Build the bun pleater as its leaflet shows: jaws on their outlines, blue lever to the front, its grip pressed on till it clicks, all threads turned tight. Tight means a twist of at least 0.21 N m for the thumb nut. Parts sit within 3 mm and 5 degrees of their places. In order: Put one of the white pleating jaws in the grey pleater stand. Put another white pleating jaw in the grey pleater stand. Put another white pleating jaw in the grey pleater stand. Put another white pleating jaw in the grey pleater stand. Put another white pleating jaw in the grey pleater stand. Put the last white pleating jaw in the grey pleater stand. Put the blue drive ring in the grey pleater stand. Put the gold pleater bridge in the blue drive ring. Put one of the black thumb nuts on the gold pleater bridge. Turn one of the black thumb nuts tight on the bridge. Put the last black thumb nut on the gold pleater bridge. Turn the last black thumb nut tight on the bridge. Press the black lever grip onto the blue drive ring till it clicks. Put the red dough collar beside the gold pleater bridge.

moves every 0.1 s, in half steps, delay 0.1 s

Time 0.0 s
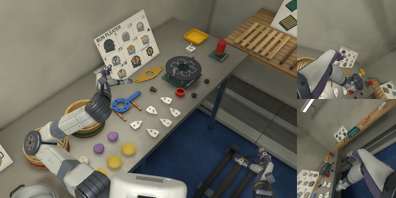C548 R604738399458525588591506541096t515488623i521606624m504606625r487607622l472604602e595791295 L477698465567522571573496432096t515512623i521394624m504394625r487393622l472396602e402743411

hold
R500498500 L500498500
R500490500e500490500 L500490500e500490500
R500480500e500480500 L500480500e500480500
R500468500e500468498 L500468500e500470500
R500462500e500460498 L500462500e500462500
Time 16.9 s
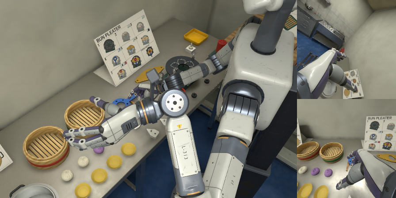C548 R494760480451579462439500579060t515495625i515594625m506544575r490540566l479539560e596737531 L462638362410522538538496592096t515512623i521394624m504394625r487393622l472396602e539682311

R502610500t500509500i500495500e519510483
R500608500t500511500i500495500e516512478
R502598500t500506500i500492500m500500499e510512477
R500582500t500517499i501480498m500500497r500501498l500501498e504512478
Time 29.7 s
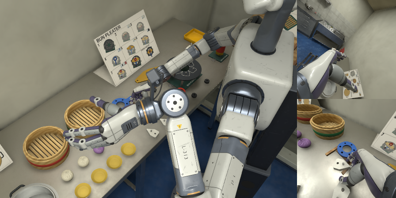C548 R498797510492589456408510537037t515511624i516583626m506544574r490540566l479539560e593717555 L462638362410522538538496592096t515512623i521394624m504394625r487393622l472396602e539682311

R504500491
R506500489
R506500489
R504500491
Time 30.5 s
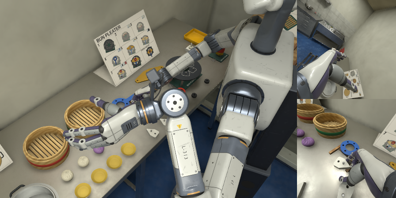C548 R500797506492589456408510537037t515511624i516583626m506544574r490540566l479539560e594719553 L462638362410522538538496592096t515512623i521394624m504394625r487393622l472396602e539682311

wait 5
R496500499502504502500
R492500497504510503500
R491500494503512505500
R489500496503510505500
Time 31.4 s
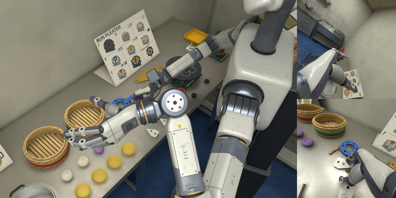C548 R499797505490590457409509540037t515511624i516583626m506544574r490540566l479539560e595721552 L462638362410522538538496592096t515512623i521394624m504394625r487393622l472396602e539682311

R489502494503510505500
R490504490502510502500t500503500i499497499
R490504486502510502500t500507500i500495499r500500499
R490504486503510505500t500502500i500497499r500500501
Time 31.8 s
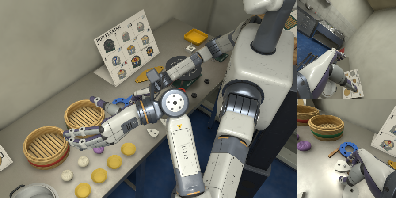C548 R496797504485590459412506546036t515512624i515582626m506544574r490540566l479539560e595725548 L462638362410522538538496592096t515512623i521394624m504394625r487393622l472396602e539682311

R490504486503512505500t501509499i501491499m500500499r500500499l500501499
R492504488503510505500t500498500i500501500m500499500r500500501l500501500
R493502493502506502500
Ri499505501m500500501
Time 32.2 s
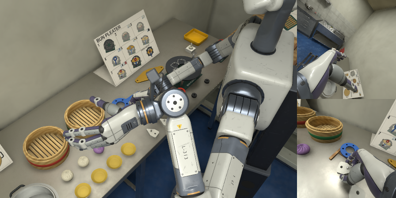C548 R494798501479590463415502553026t515518624i516575625m506544574r490540566l478539559e596729543 L462638362410522538538496592096t515512623i521394624m504394625r487393622l472396602e539682311

hold
Rt500505500i500495500
Ri500495500r500500499
Rt500506500i500495500
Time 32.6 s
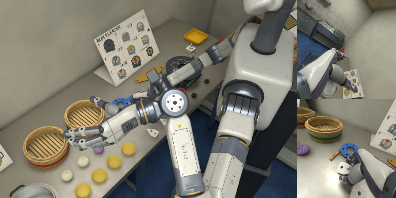C548 R494798501479590463416502554032t515514624i515580626m506544575r490540567l478540559e596730542 L462638362410522538538496592096t515512623i521394624m504394625r487393622l472396602e539682311

Rt500504500i500495500
Rt500499500i500495500
Rt500508499i501490499m500500499r500500499l501500499
Rt501520496i502481496m500500497r500500497l501500498
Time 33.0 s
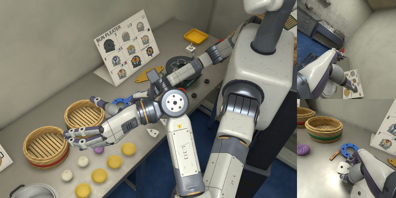C548 R494798501479590463416502554026t515519624i515575626m506544575r490540566l478540559e596730542 L462638362410522538538496592096t515512623i521394624m504394625r487393622l472396602e539682311

Rt503530492i504474492l501500497
Rm500500497r500500497
Rt503530491i504471491m500500497r500500497l500500498
Rm500500497r500500497l500500498
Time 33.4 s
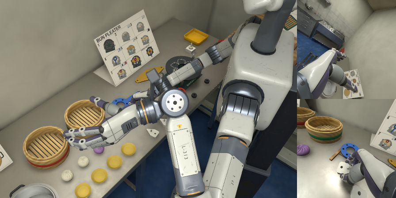C548 R494798501479590463416502554023t515520624i516573626m506544572r490540563l479540557e596730542 L462638362410522538538496592096t515512623i521394624m504394625r487393622l472396602e539682311

Rm500500497r500500497l500500498
Rm500500497r500500497l501501498
hold
R500500498m500500497r500501498l500501498
Re516518478
Rm500500497r500501498l500500498e527532460
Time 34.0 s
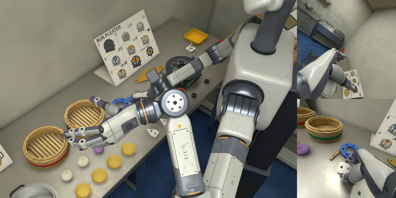C548 R494798501479590463416502554023t515521624i517573626m507544566r490540559l479541553e596730542 L462638362410522538538496592096t515512623i521394624m504394625r487393622l472396602e539682311

Re531538451
R500500500e528536448
Rt504529491m500501499r499501499l500501499e526534444
Re525532439
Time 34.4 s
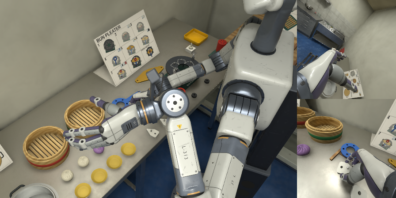C548 R494798501479590463415502553023t515521624i517573626m507544564r490541557l479541551e602736533 L463638362410522538538496592096t515512623i521394624m504394625r487393622l472396602e539682311

Re521530437
R500498500r500502499e517524440
R502484500e513514464
R505468505500504500500e514504492
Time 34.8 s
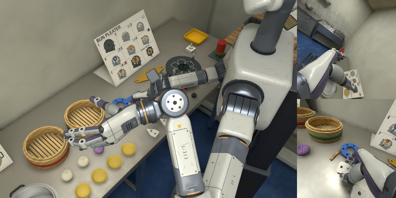C548 R494798501479590463415502553023t516521624i517573626m506545563r490542556l478542551e606742521 L462638362410522538538496592096t515512623i521394624m504394625r487393622l472396602e539682311

R519454522500508502500
R535446541497514504500
R555444558495516503500
R567446571495518505500
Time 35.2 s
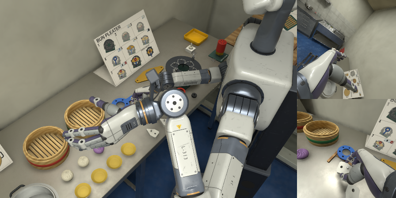C548 R497790505476590463418502558023t516521624i516573626m506545563r490543555l478542551e612742522 L462638362410522538538496592096t515512623i521394624m504394625r487393622l472396602e539682311

R572452576495520505500
R574456576495520505500
R572456576495520505500
R572456578495520505500e578458532
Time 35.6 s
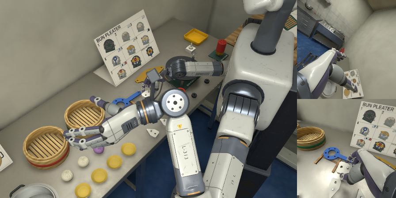C548 R511780520468588464427501569023t516521624i516573626m506545563r490543555l478542551e628738528 L463638362410521538538496592096t515512623i521394624m504394625r487393622l472396602e539683311

R572454578495520505500
R573454578497520506500
R573456578497520506500
R572458578497520506500
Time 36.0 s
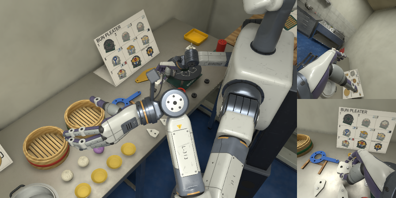C548 R526770537459585467438501578023t516521624i516573626m506545563r490543555l478542551e645729533 L462638362410522538538496592096t515512623i521394624m504394625r487393622l472396602e539683311

R572456576497520506500
R572460576497520504500
R573468578497520506500
R573488578497520506500e557452490
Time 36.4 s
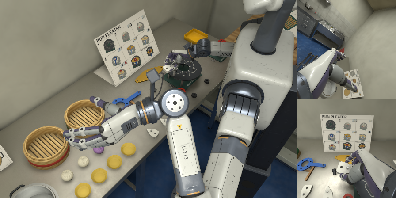C548 R540761553452583471449501586023t516521624i516573626m506545563r490543555l478542551e659718535 L462638362410521538538496592096t515512623i521394624m504394625r487393622l472396602e539683311

R565528568499520506500e539478474
R551566554499520506500
R531586532499518506500
R512578512499514504500
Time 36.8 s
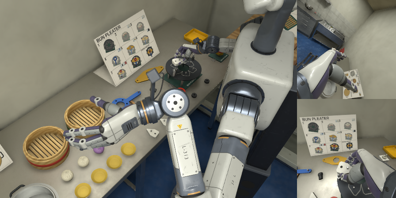C548 R553765567444580477462500593023t516521624i516573626m506545563r490543555l478542551e668713530 L463637362410521538538496592096t515512623i521394624m504394625r487393622l472396602e539683311

R502548502
hold
hold
hold
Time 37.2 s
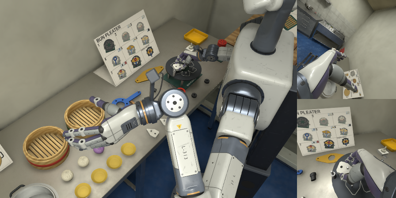C548 R555776569442579480468500595023t516521624i516573626m506545563r490543555l478542551e665719524 L462638362410522538538496592096t515512623i521394624m504394625r487393622l472396602e539682311

hold
hold
Rt504529492
hold
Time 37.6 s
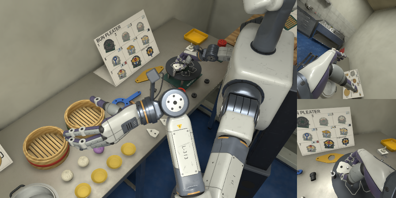C548 R555776569442579480468500595023t516521624i516573626m506545563r490543555l478542551e665719524 L462638362410522538538496592096t515512623i521394624m504394625r487393622l472396602e539682311

hold
hold
R504502501500502498500
R508502501501506494500
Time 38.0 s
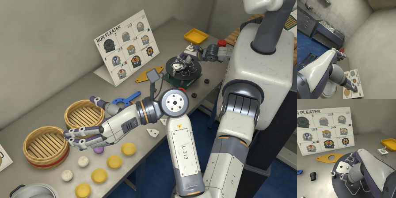C548 R555776569442579480468500595023t518521624i516573626m506545563r490543555l478542551e665719524 L462638362410522538538496592096t515512623i521394624m504394625r487393622l472396602e539682311

R508504501
R502506500
R500510500
R500510500
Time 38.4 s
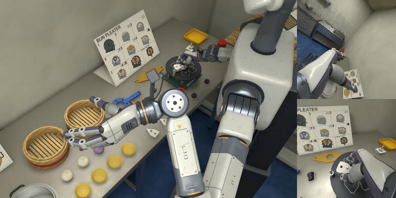C548 R556777569443580482470500595023t518520624i516573626m506545563r490543555l478542551e665721522 L462638361410522538538496592096t515512623i521394624m504394625r487393622l472396602e539682311

R500508500
R500508500
R500512500
R500516500
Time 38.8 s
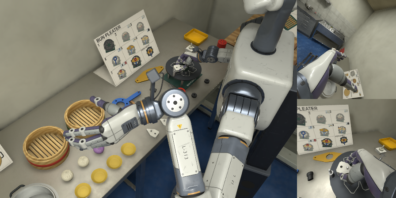C548 R556778569443580482470500595023t518521624i516573626m506545563r490543555l478542551e665721521 L463638362410521538538496592096t515512623i521394624m504394625r487393622l472396602e539682311

R498514500
R498512500
hold
R500502500t502530491
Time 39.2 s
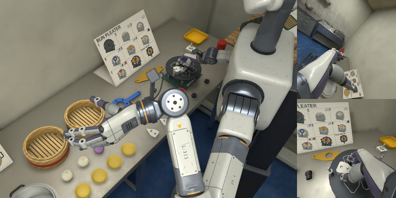C548 R556781569443580482470500595023t518521624i516573626m506545563r490543555l478542551e664722521 L463638362410522538538496592096t515512623i521394624m504394625r487393622l472396602e539682311

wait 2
Rt501515497i501485497
Rt501500500i500499500
Rt500498500i500502500
Rt500496500i500504500
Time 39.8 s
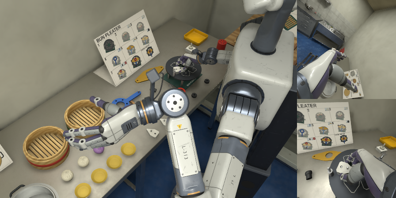C548 R556781569443580482470500595024t517520625i516574626m506545563r490543555l478542551e664722521 L462638362410522538538496592096t515512623i521394624m504394625r487393622l472396602e539682311

Rt499494500i500506500m500499503r500499502l500499501
Rt498495500m500500506r500498506l501497503
Rt498498500i499502500m500500506r500498504l501498505
Rm500500506r500497504
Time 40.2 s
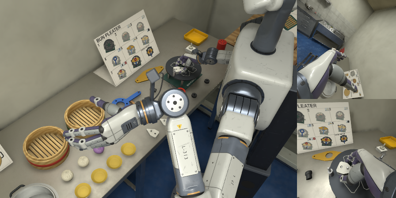C548 R556781569443580482470500595033t517514625i516579626m507544566r490542557l478541552e664722521 L462638362410522538538496592096t515512623i521394624m504394625r487393622l472396602e539682311

R500488500500496498500m500499505r500499505l500500502
R498466500501490496500m500499505l500501503
R491454492503480492500t500497500i500503500l500500503
R483458481504470489500r500500502
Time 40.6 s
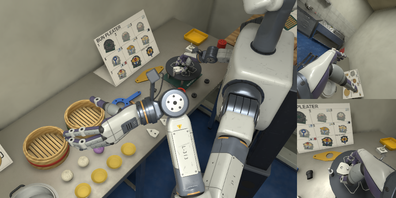C548 R556778569445581481467500595032t515514625i515579626m506543573r490540564l478539556e665720524 L462638362410522538538496592096t515512623i521394624m504394625r487393622l472396602e539682311

R477468471506464487500
R473480467507464485500r500500501l500500501
R470492464508464487500e475454575
R466498461508464487500e465460571
